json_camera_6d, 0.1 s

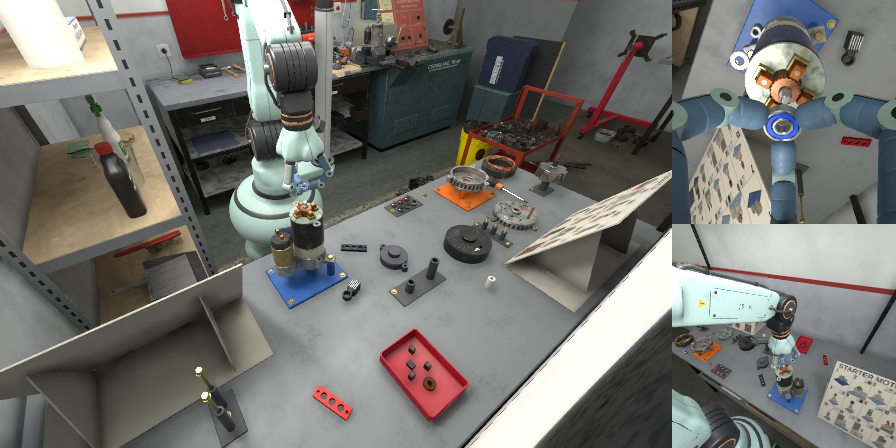R -72 -77 675, 1 76 65, 57 53 -63, 21, tips 0 -20 133, 16 8 132, -15 8 132. Base. Camera 658, -1 -76 -65
{"arm": {"position": [-0.072, -0.077, 0.675], "rotation": [0.823, -0.377, 0.425, 0.568, 0.527, -0.632], "gripper": 0.021, "thumb": [0.000, -0.020, 0.133], "index": [0.016, 0.008, 0.132], "middle": [-0.015, 0.008, 0.132]}, "base": [0.000, 0.000, 0.000]}

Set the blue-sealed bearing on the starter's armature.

{"arm": {"position": [-0.073, -0.074, 0.676], "rotation": [0.823, -0.372, 0.429, 0.568, 0.527, -0.632], "gripper": 0.006, "thumb": [0.000, -0.017, 0.130], "index": [0.011, 0.005, 0.129], "middle": [-0.011, 0.005, 0.130]}, "base": [0.000, 0.000, 0.000]}
